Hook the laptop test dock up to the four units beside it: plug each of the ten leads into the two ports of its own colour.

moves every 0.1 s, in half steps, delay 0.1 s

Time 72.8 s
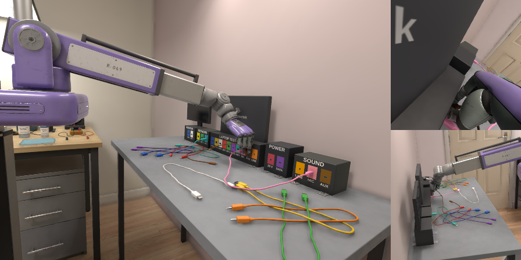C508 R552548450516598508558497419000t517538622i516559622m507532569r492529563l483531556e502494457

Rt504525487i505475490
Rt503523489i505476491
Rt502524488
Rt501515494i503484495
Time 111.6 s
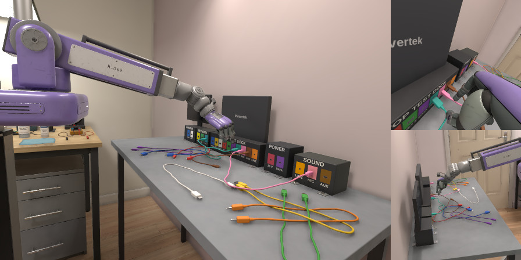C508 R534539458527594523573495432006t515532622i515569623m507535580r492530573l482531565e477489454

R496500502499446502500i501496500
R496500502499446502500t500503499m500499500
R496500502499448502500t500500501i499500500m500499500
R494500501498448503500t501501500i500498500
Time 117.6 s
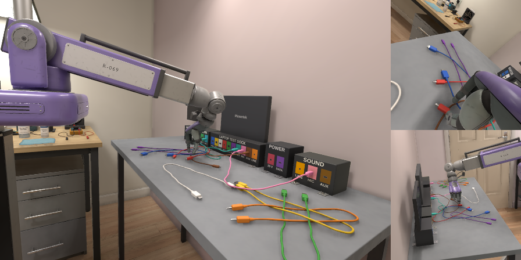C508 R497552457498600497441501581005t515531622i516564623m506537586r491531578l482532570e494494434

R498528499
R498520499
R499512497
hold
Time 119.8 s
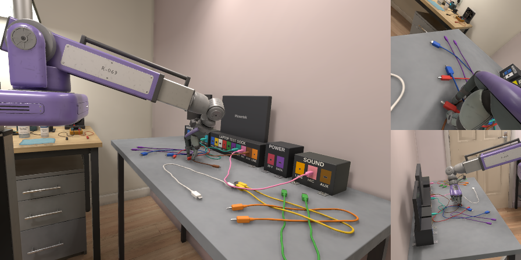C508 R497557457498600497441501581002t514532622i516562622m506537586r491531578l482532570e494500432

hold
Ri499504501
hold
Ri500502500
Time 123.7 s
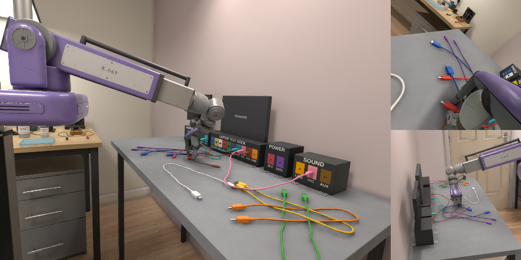C508 R497557457498600497441501581003t514532622i516562622m506537586r491531578l482532570e494500432

Ri499504501
hold
Ri499507501
R500500500t501499500i500502500
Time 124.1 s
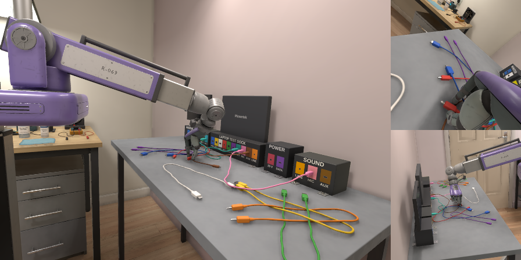C508 R497557457498600497441501581003t514532622i516563622m506537586r491531578l482532570e494500432

Rt501502500i500499500
R498498499t500505500i500497500
R498498499i500499500
Rt500506500i500498500
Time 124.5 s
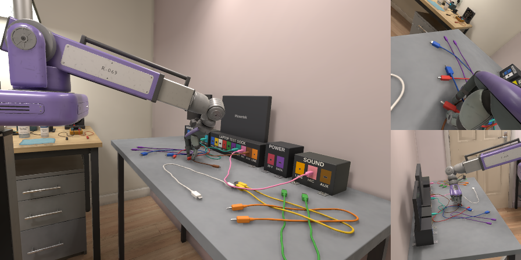C508 R497557457498600497441501581002t515533622i516563622m506537586r491531578l482532570e494500432

Rt501505500i501496499
Rt501505499i501495499
Rt500506499
Rt501508497i500495499m500499500r500500499
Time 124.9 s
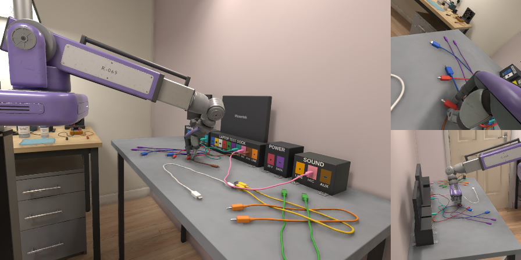C508 R497557457498600497441501581000t515536623i516560622m506537586r491531578l482532570e494499432

Rt502517492i502486496m500498496r500499496l501500497
Rt504525487i504476492l502499496
Rt504526487i505475491m500498496r500499496
Rm500498496r500499496l502500496
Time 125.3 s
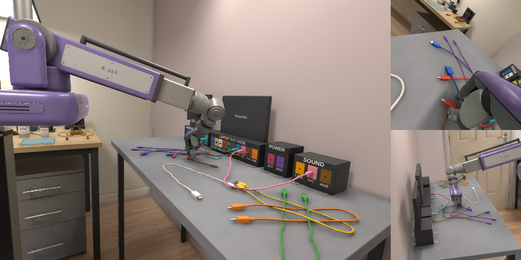C508 R497557457498600497441501581000t515539621i516560622m506535584r492531575l482531567e494500432

Rt504526487i505475490m500498496r500499496l502500496
Rt504527487m500498496r500499496
Rm501499496r500499496l501499496
Rm501499496r500499496l500499496
R501494498
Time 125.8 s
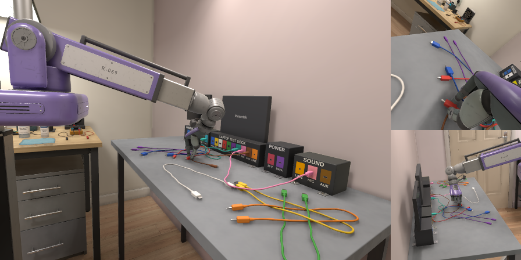C508 R497557457498600497441501581000t515539622i516559622m506534580r492529571l484531562e494500432

R500478500500502500500m500499496r500499496l500500498
R500464500500508500500m500499496r500500496l500501498
R502460501499518502500
R506464501499528502500m500499496r500500497
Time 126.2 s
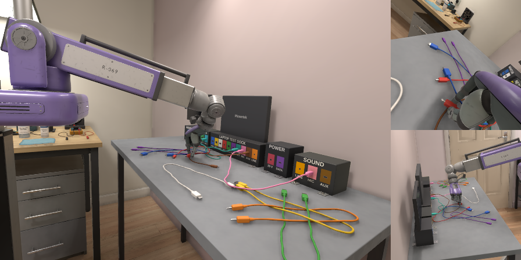C508 R497553457498600497443501582000t515539622i516560622m507533576r492528567l483530558e494497432

R508472505499536502500m500499496r500500497
R510478506499540502500
R510484506501542503500m500500497
R510486506502544501500
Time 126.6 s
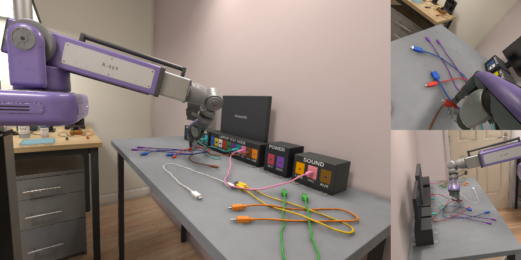C508 R499548458495600497463501593000t515539622i516560622m507532572r492529565l483531557e491492430

R512488507500544500500
R513490506499544502500
R515492507499544502500
R516494508501544503500
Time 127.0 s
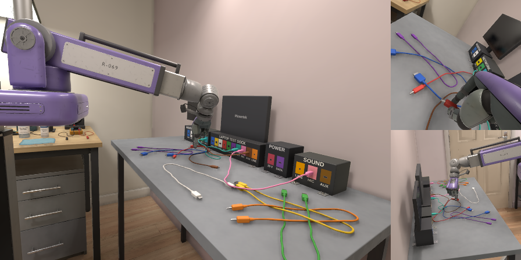C508 R501545460493600499493501600000t515540622i516560622m507532570r492529564l483531556e486490428

R518494509502544501500
R521496508502544501500
R524498508500544500500
R527498510500544500500
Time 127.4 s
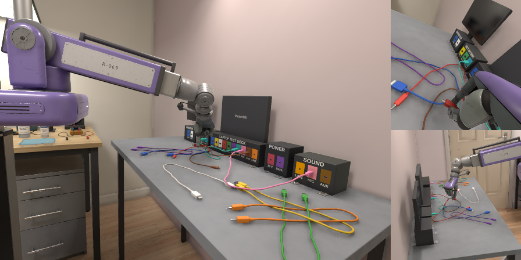C508 R505544462491600501524501597000t515540622i516560622m507532570r492529564l483531556e482489428

R526498511502544501500
R526498511502544501500
R524498510501544503500
R524498510502542501500
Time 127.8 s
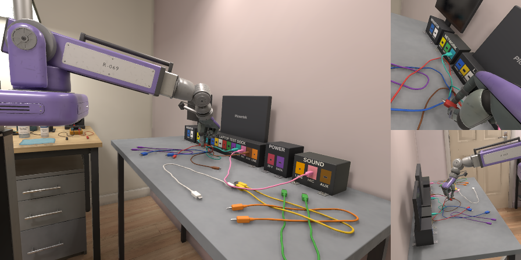C508 R510544464491599504553501585000t515540622i516560622m507532570r492529564l483531556e480489431

R521498511502544501500
R519498512502544501500
R517498511502544501500
R514498511502544501500
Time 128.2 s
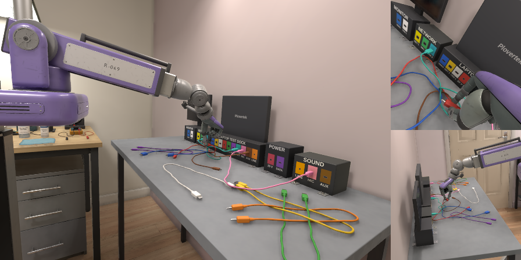C508 R515544467491599508576502565000t515540622i516560622m507532570r492529564l483531556e478489435

R513498510500544500500
R513498510500544500500
R511498509503544499500
R508498510503544499500
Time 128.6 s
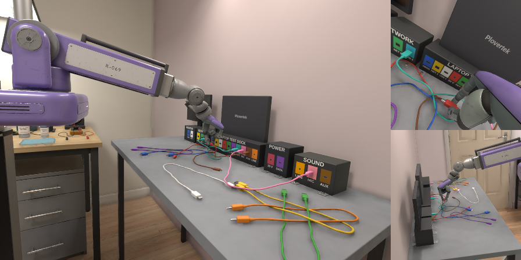C508 R518544469493599511592502539000t515540622i516560622m507532570r492529564l483531556e475489441

R504500509502544501500
R505500508502544501500
R503498507503544499500
R501498506503544499500
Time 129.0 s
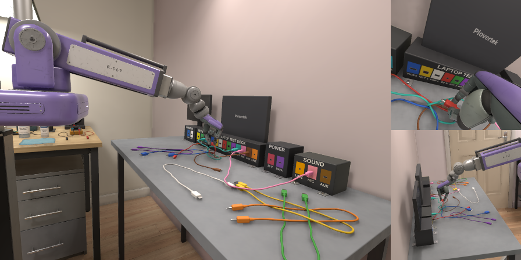C508 R520544472496599514600502509000t515540622i516560622m507532570r492529564l483531556e472489448

R497498505504544500500
R496498502504544500500
R494498501503544499500
R493500500502544501500
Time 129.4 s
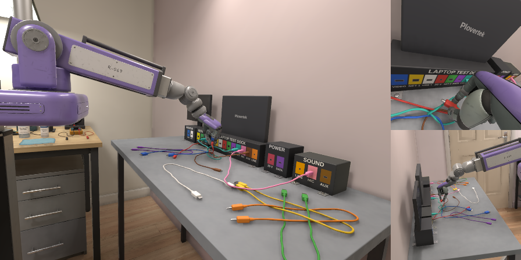C508 R520544473501598517598502479000t515540622i516560622m507532570r492529564l483531556e470489454

R492500497502544501500
R492500497503546499500
R492500497503544499500
R494502499503544499500
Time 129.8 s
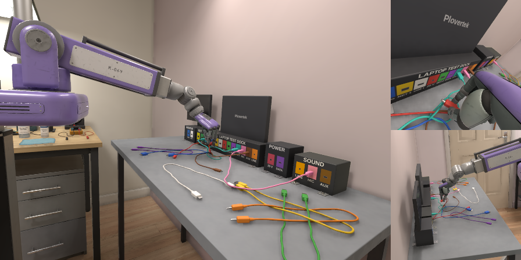C508 R518544473507598518586503450000t515540622i516560622m507532570r492529564l483531556e469489461

R496502500501544498500
R499502502501542498500
R502500501500538500500
R503500502502532501500
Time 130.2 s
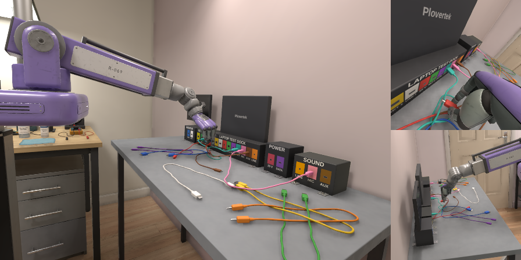C508 R518545473513598516567503426000t515540622i516560622m507532570r492529564l483531556e470490469

R503500502502526501500
R502500501500518500500
R500500500
R500500500500502500500
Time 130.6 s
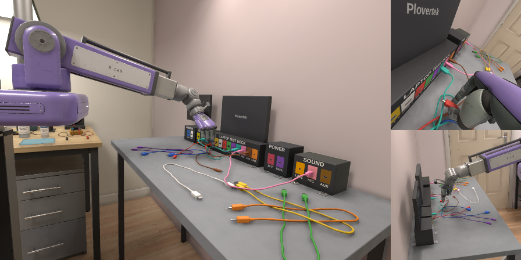C508 R519545474516598514552503415000t515540622i516560622m507532570r492529564l483531556e473490474

hold
R499498497
R499498497
R510500504500502500500
R523504512500504500500
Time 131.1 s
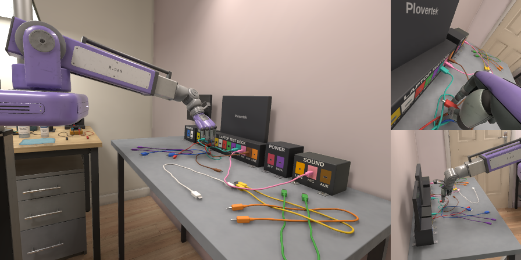C508 R519545474516598513551503414000t515540622i516560622m507532570r492529564l483531556e474491474

R532506520500504500500
R537506523502504501500
R532504520503504499500
R524504515501504498500
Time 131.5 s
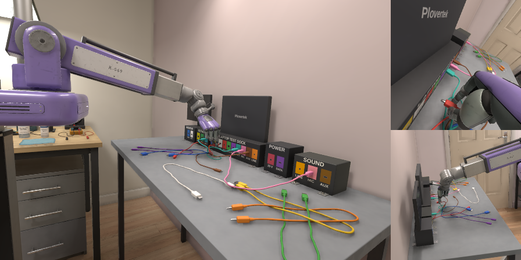C508 R524547478516598513549504413000t515540622i516560622m507532570r492529564l483531556e480492478

R515500510
R511500505
R508498503
R506498501
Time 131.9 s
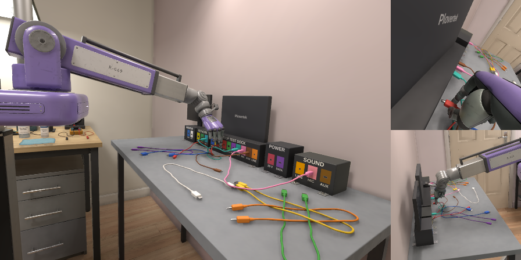C508 R528547480517598513547504412000t514540622i516560622m507532570r492529564l483531556e484493481

R505498503
R504498500
hold
R503498499
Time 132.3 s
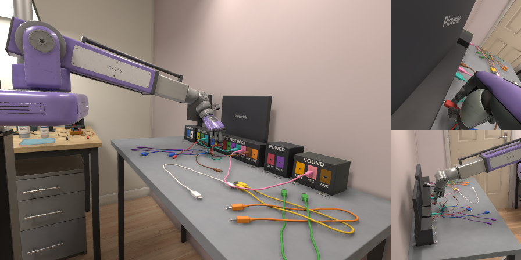C508 R530547481517598513547504412000t514540622i516560622m507532570r492529564l483531556e485493482

Rt507526487
hold
hold
Rt507529485i506471488
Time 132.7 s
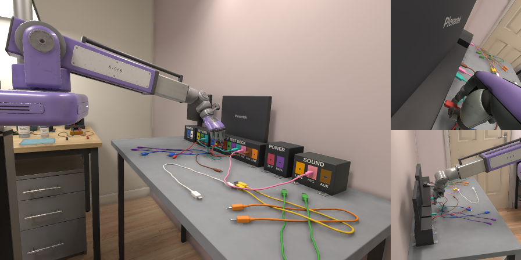C508 R530547481517598513547504412000t514540622i516560622m507532570r492529564l483531556e485493482

Rt507531483i506469486
R503500502501502498500
R504500505502502497500i506468486
R506500506
R507500507503502499500t508531482
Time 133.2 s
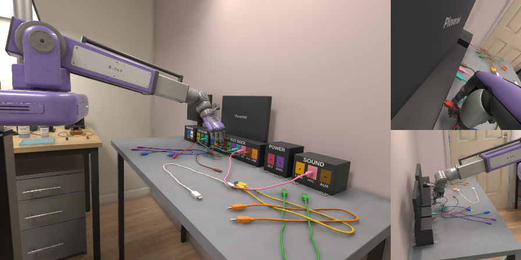C508 R530547481518597513547503412000t514540622i516560622m507532570r492529564l483531556e485493483

R511500509
R511500509500502500500
R511500509500502500500
R511500509501502498500
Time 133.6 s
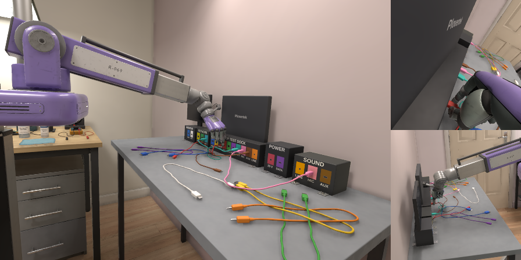C508 R531547482518597513545504411000t514541621i516560622m507533570r492529564l483531556e487493484

hold
hold
hold
R509500508t511526487i505473489
Rt510522489i504476491
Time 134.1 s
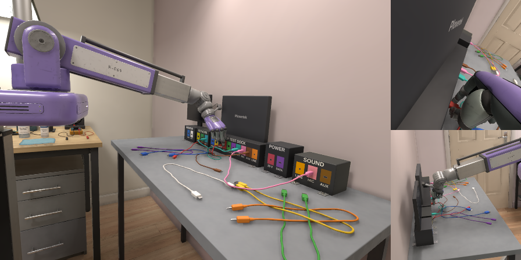C508 R532547482519597513544504410000t512541621i516561622m507533570r492529564l483531556e488493485

R505500503t511520491i504479493
R498500496t511517493i503480494
R493500493t510516494i501481494
R492500490t509515494i500482494
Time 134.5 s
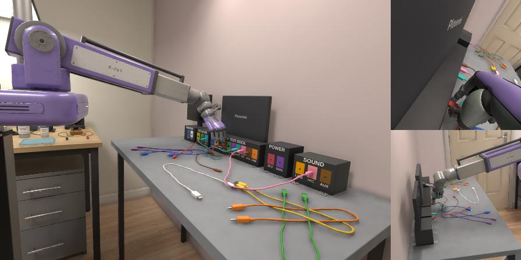C508 R531547482519597513544504410000t514541622i518561622m507533570r492529564l483531556e487493484

R493500493i501485495
Rt506517493i501486496
Ri501487496
Ri502488497
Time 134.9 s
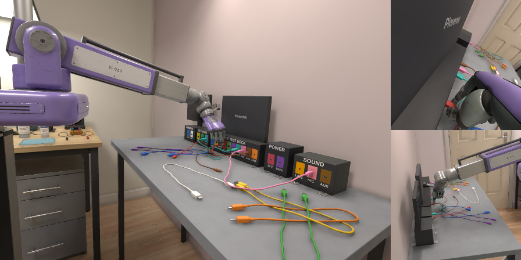C508 R530548482519597514545504411000t517538623i516559622m507532570r492529564l483531556e486493483

hold
Rt502508497i501494498r500500499
Rt499500500i499500500r500500501
R499500497t500499500r499500500
R501500498i500501500r500500499
R503498499t500499500i500501500r500500499
Ri500501500
R496486495t500495500i499504501m500500501r500500501
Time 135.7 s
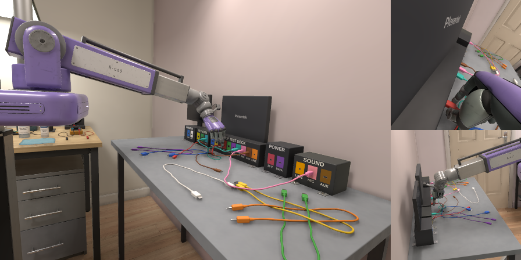C508 R531548482519597514544504411000t516536623i516561622m507532570r492529565l483531557e486493483

R488466493t499493499i499505501m500502505r500500504l500500502
R471454479500504500500t499495499m500501510r499502509l500500509
R452458460499512502500i500501500m500501507l500500506
R447470446499524502500i500499500m499502510r500501504l499501510
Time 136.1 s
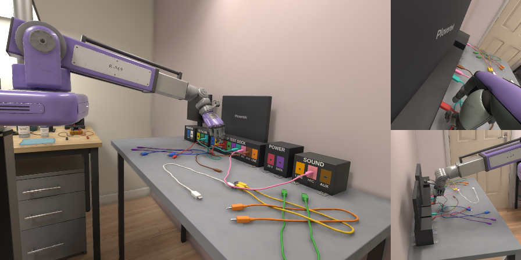C508 R528542480519597513544504410004t516531622i515566623m507534575r492529569l483531559e484489482

R462484441498532503500m499502507r500501503
R477496443500536504500m500502507r500501503l500501506
R487502445499540506500m500501503l500501502
R491502447499540506500m500501502r500501502l500501502
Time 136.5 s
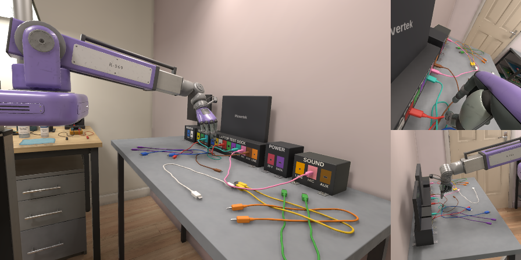C508 R520539469519598509525504403005t516530622i515565623m506535585r492531576l482531568e480485476

R492502448497540505500l500501502
R491502447498540503500
R491504447500540504500
R491504447500540504500
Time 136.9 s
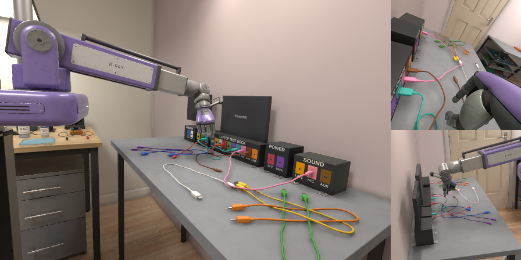C508 R518539459518598503497504400005t516530622i515565623m506536586r492532578l482532570e485486472

R492506448500538504500
R492510448500538504500
R491512447501540506500
R491514447501540506500
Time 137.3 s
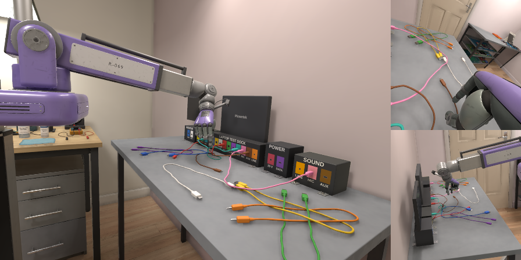C508 R516541448516599499470503405005t516530622i515565623m506536586r492532578l482532570e491487465

R492518448501538506500
R493522451500536504500
R493522455501534503500
R494518461501528503500
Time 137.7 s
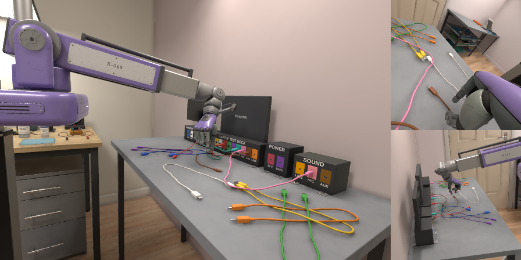C508 R514545438512599496446503416005t516530622i515565623m506536586r492532578l482532570e498490456

R496514469501522503500
R497508482502514501500
R498504492
hold
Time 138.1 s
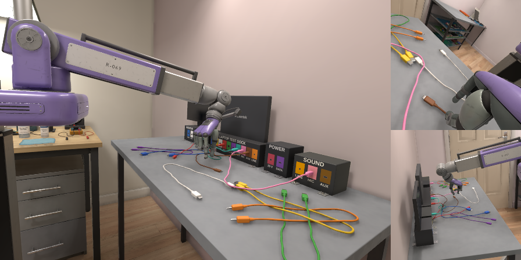C508 R513548432509599495433502426005t516530622i515565623m506536586r492532578l482532570e502493449

hold
hold
R509506489
R518516478
R525526471500498500500
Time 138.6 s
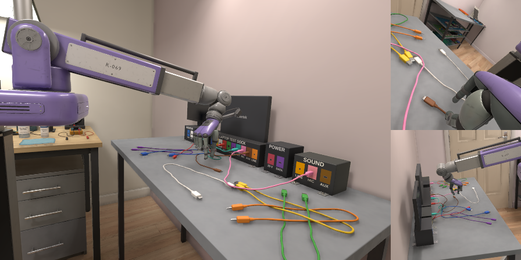C508 R514549431509599495432503426005t516530622i515565623m506536586r492532578l482532570e502493448

R527530472
R522530476
R515526483
R507522488
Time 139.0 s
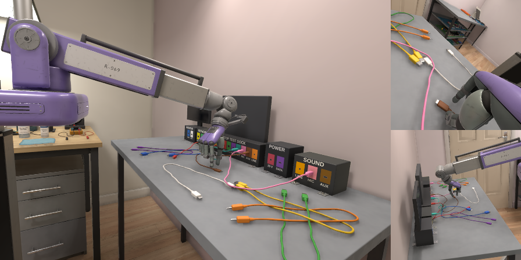C508 R519555426509599495433503426005t516530622i515565623m506536586r492532578l482532570e507498444

R504518493
hold
Rt500501500i500498500
Rt500504500i501495499
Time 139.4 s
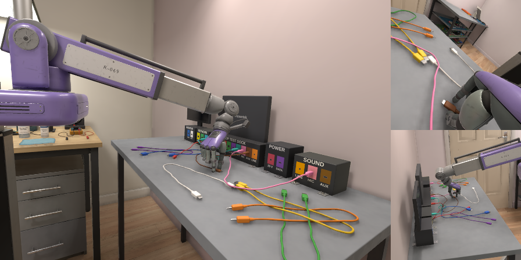C508 R520558425510599495433503426005t515531622i515565623m506536586r492532578l482532570e508501443

R500504500499500502500
hold
Rt500504500i499503500
Rt500504500i499504501
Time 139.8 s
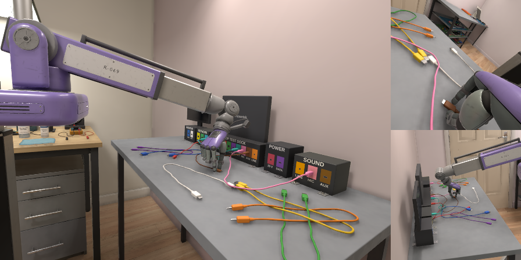C508 R520558425509599495433503426001t515532622i516560622m506536587r492532578l482532570e509501443

Rt500505500i499504501
Rt500506500
Ri500498500
Rt500506500i501496500
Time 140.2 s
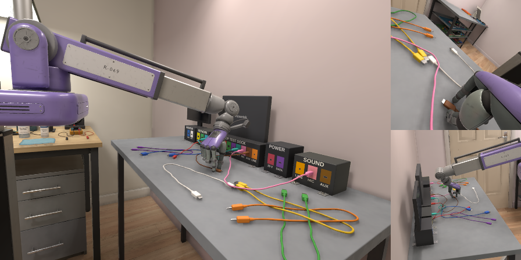C508 R520558425509599495433503426001t515534622i515565623m506536587r492532578l482532570e509501443

Ri501495499
Rt500505499i501495499
Rt500503499i500498500
Rt501508497i501494499m500499498r500499498l501500498
